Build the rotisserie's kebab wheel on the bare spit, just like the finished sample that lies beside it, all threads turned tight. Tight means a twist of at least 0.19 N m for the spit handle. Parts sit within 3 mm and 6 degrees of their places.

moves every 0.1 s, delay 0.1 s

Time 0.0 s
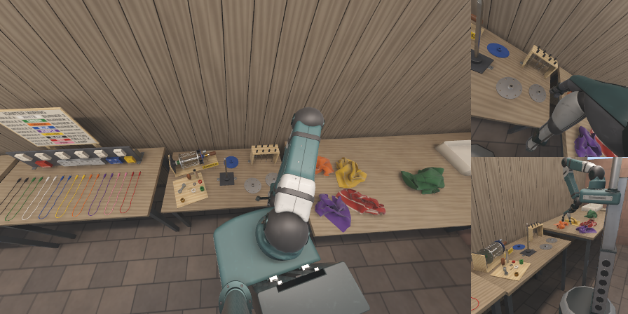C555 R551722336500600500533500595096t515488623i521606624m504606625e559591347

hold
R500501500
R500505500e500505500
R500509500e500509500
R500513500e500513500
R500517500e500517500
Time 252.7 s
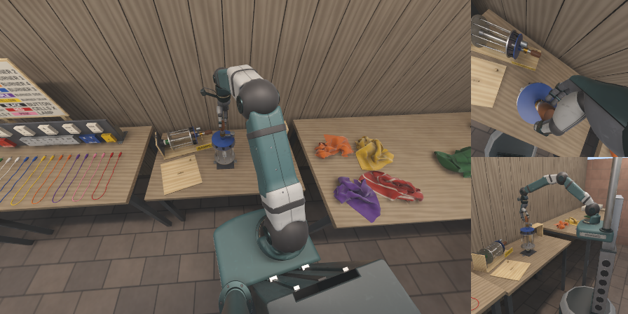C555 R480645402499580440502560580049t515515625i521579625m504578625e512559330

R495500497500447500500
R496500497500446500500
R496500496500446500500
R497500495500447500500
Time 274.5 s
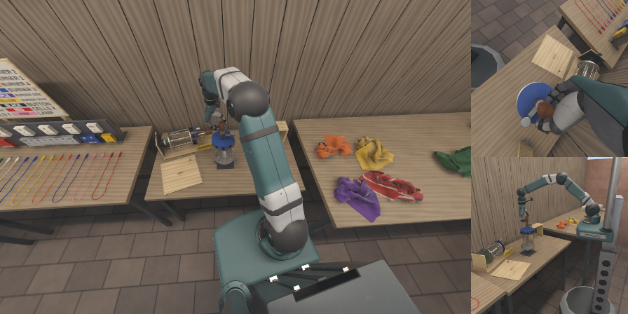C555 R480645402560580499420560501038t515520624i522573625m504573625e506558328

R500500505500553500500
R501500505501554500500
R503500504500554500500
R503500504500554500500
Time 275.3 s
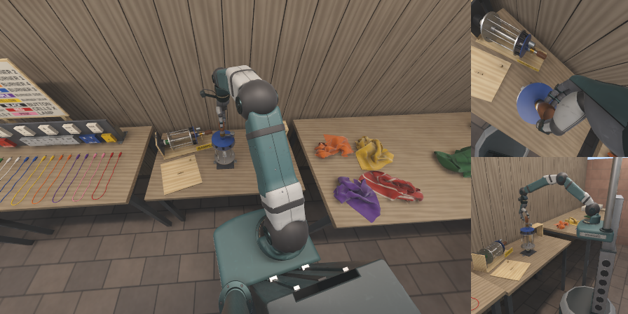C555 R480645402495580440507560580038t513520624i521572625m503573625e511559331

R504500499499552500500
R504500498499551500500
R503500497500551500500t504511499m501496499
R503500496500550500500
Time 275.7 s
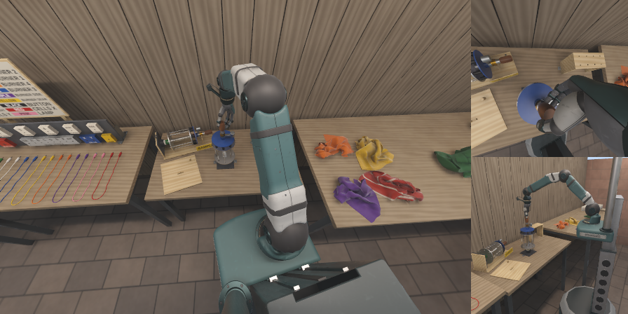C555 R481645403454580462561560551038t513520624i521572625m503573625e514554327

R502500496499549500500
R500500495499549500500
R499500495500548500500
R499501495500548500500
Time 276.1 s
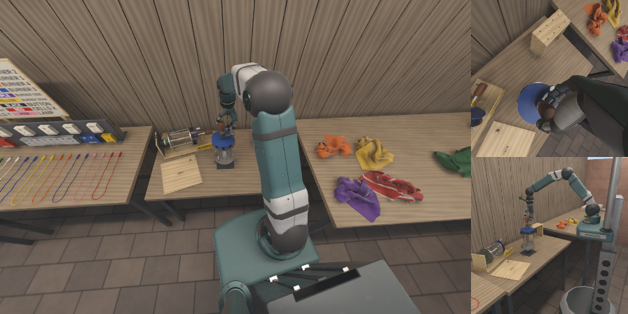C555 R481645402440580504580560495037t514521624i521573625m503574625e515550322

R498501496499548500500
R497501496499546500500
R497501497500538500500
R497501498500528500500
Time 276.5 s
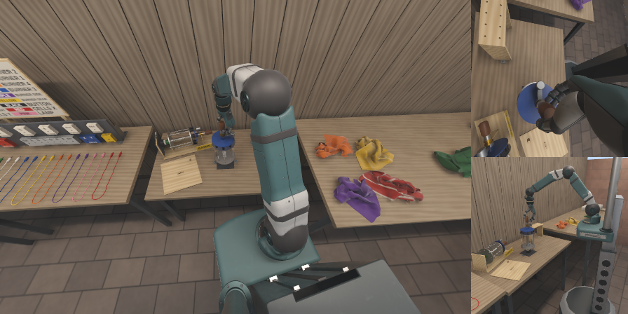C555 R481645402457580541558560444037t515521624i521573625m504574625e514548319

R498501499500515500500
Rt502506499i499496499
Rt500502500i500499500m500499500
Rt500499500i500501500m500501500
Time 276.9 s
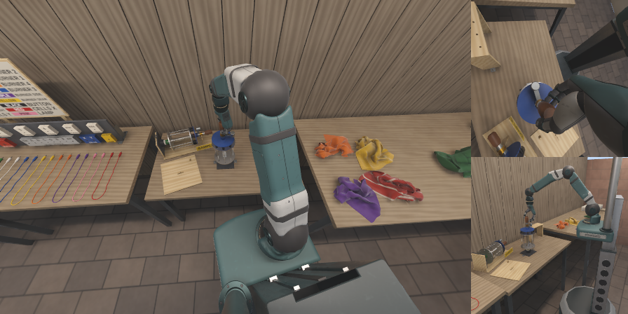C555 R481645401466580549546560434038t515521624i521573625m504574625e513548318

Rt500497500i500503500m500504500
Rt500495500i500505500m500506500
Rm500504500
hold
hold
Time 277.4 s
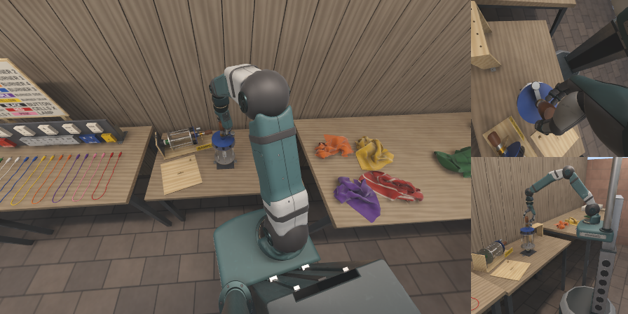C555 R481645401465580549546560435048t515516624i522578625m504579625e513548318

R500499501500499500500t500499500
R501499501500489500500
R502500502500477500500
R503500503500465500500
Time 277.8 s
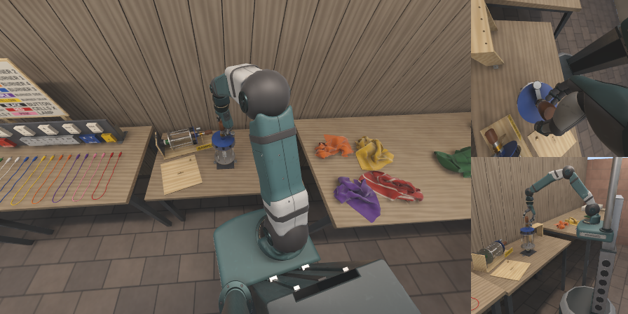C555 R481645401460580544554560441049t515515624i522579625m504579625e513548318

R503500504500456500500
R502500505500452500500
R500500505500451500500
R500500505500451500500
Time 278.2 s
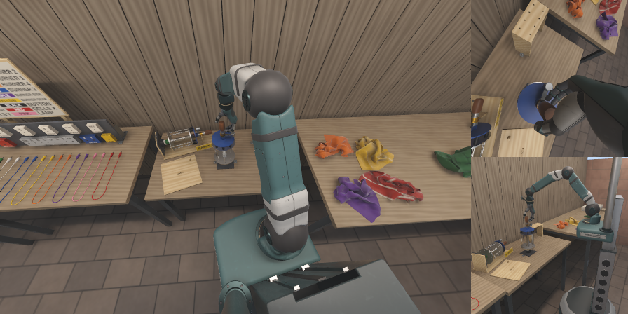C555 R481645402441580510579560486049t515515624i522579625m504579625e515549320

R499500505500450500500
R498500505500449500500
R497500504501449501500
R496500504501448501500
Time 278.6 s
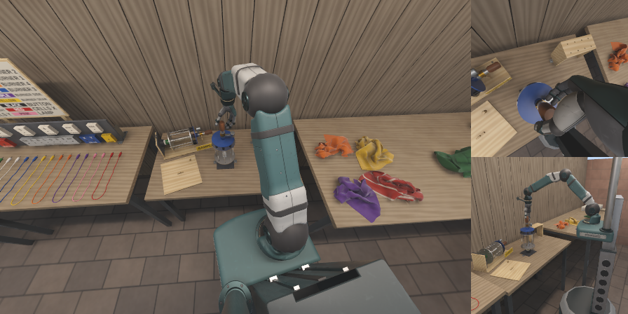C555 R481645403451580465566560545049t515515624i522579625m504579625e515553325

R495500503500447500500
R494500502500447500500
R494500500500447500500
R495500499500446500500
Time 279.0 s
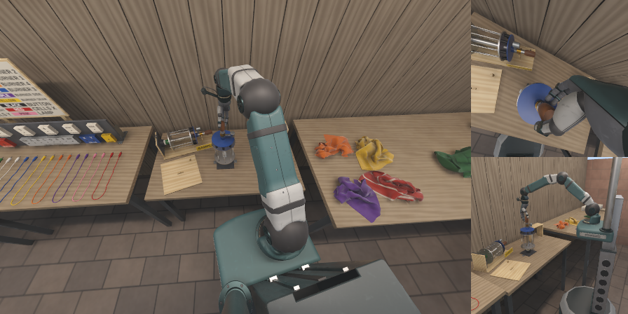C555 R480645403491580440513560579049t515515624i522579625m504579625e513558330

R495500498500445500500
R495500497500445500500
R496500495500444500500
R497500495500445500500
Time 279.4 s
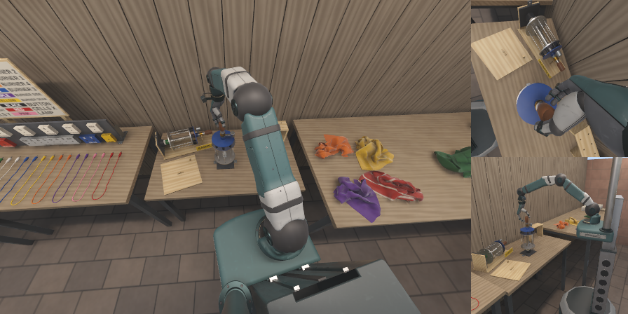C555 R480645402538580453450560562049t515515624i522579625m504579625e509561332

R498499495500445500500
R499500494500445500500
R500500494500446500500
R502499494500446500500
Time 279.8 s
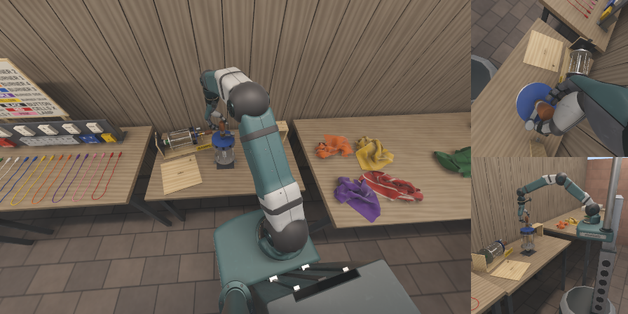C555 R480645401560580498420560504049t515515624i522579625m504579625e507559329

R503499495500446500500
R503500496499447500500
R504500497499450500500
R504500498500459500500
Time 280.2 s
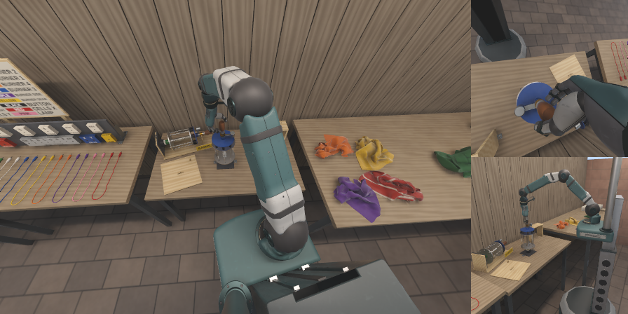C555 R480645401543580542443560444049t515515624i522579625m504579625e507554324

R503500498500469500500
R501500499500483500500
hold
hold
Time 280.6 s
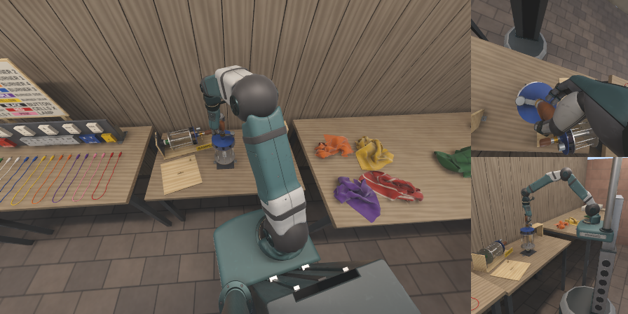C555 R481645401524580555468560427049t515515624i522579625m504579625e509551321

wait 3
Rt500505500i499495500m501495500
hold
Rt500505500i500495500m500495500
Rt500505500i500501500m500495500
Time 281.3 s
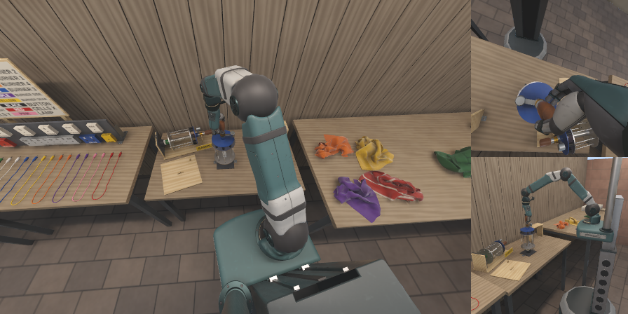C555 R481645401524580555467560427043t515518625i521576625m504576625e509551321

Rt500499500i500501500m500495500
Rm500495500
Rt501509498i500494499m500497499
Rt501517497i500489499m500495498
R500500501500506500500t501514498i500492499m500496498
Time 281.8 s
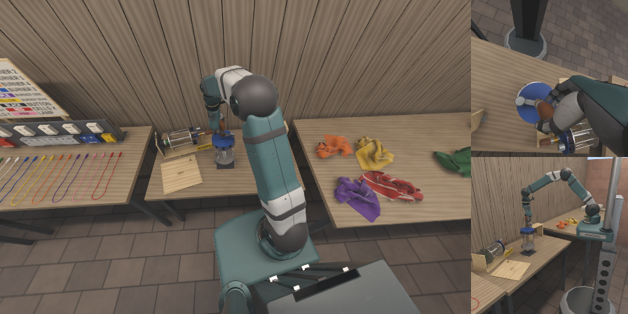C555 R481645401524580555467560427040t515519624i521575625m504572626e509551321

R499500501500517500500t501515497i499492499m500494498
R498500502500529500500t502517496i499490498m500492498
R497500503500541500500t502520495i499488497m501491497
R497500504501548500500t503522494i500486497m501490497
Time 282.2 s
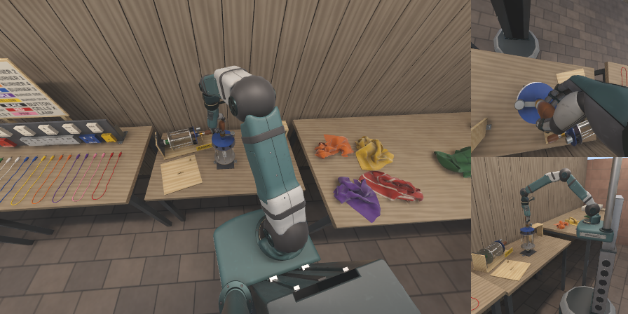C555 R481645401538580547451560437037t515521624i521574625m504573626e508553323

R497500504501550500500t503525493i499485496
R498500504501552500500t503526492i499484496m501489496
R499500505501552500500
R500500505500552500500t503526493
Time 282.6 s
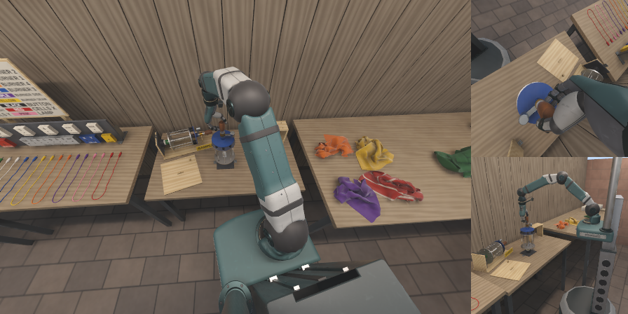C555 R480645401560580508421560488036t515522624i521573625m504573625e506558327

R500500505500553500500
R501500505500553500500
R502500504500553500500
R503500504500553500500
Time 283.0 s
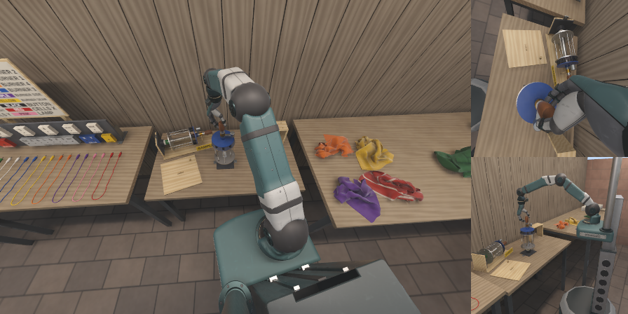C555 R480645402547580463437560549036t515521624i522573625m504573625e508561331

R504500503500553500500
R504500502499553500500
R504500502499552500500
R504500501499552500500
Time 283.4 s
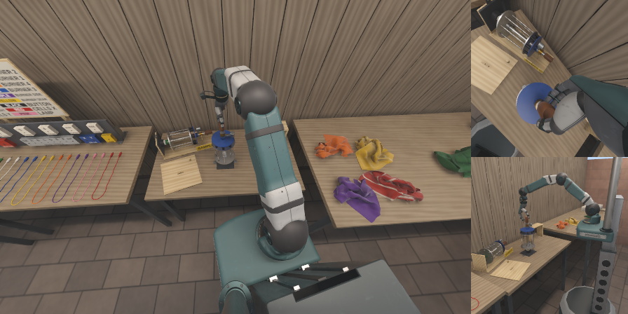C555 R481645402506580440492560580036t514521624i521572625m504573625e511559331

R504500500499552500500t506527493i499486497
R504500499499549500500
R503500499499544500500
R502500499499539500500
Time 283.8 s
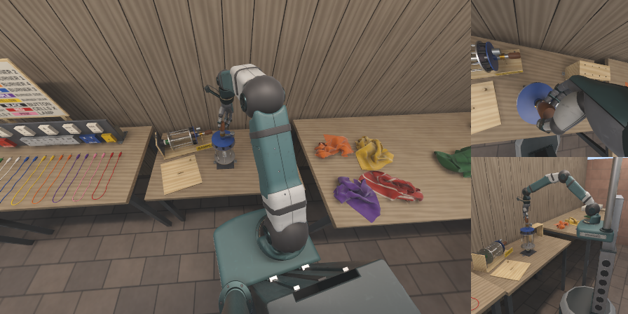C555 R481645402462580454550560562036t513521624i522572625m504573625e514555327

R501500499499535500500
R501500498499530500500t510527493m500488497
R501500498499525500500
R500500499499520500500t514526493
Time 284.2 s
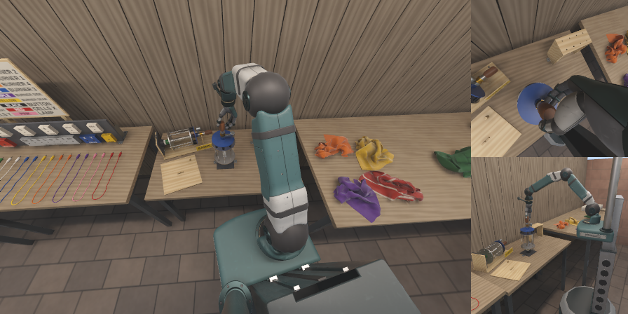C555 R481645402443580480575560528036t508522624i522571625m505574625e515551324

R500500499498515500500
R500501500498510500500t516526492m500487496
hold
R500500501499502500500t517527492
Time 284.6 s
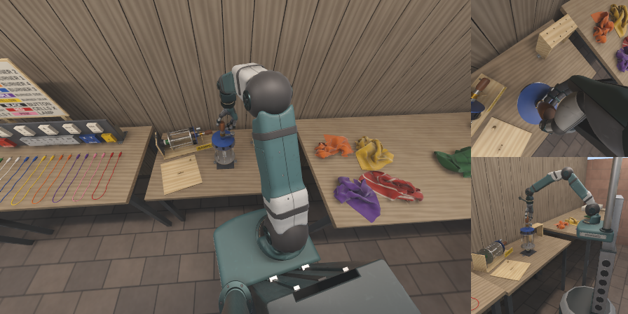C555 R481645402440580493579560510035t508522624i522571625m504574625e516550322

hold
Rt519527492i497486496
Rt519529491i497485496m500486496
hold
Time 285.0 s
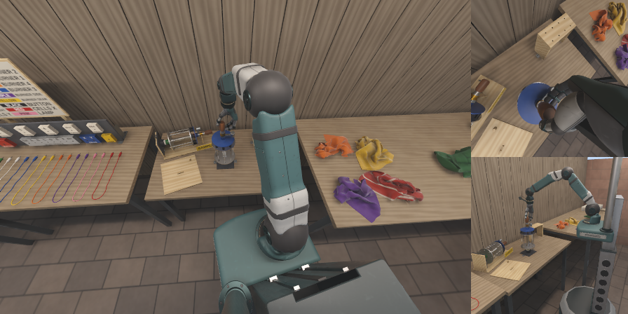C555 R482645402440580494579560510036t509522624i522571625m504574625e516550322

Rt509515497i499492498m500493498
Rt499500500i501500500m501500500
Rt499498500i501502500m500503500
Rt500496500i500504500m500505500
Rt502491500i500509501m500510500
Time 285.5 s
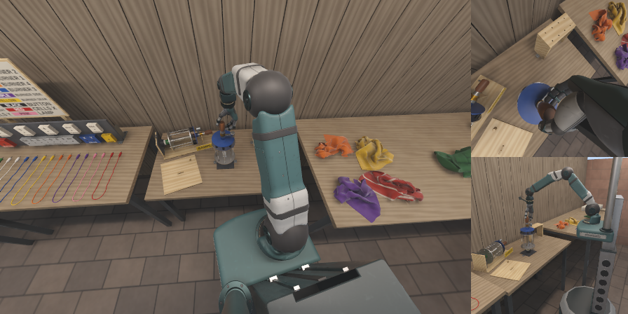C555 R482645402440580494579560509039t508520624i523573625m504575626e516550322

Rt505491500i499508501m500505500
Rt505494500i499505500
Rt504499501i499501500
R500495500
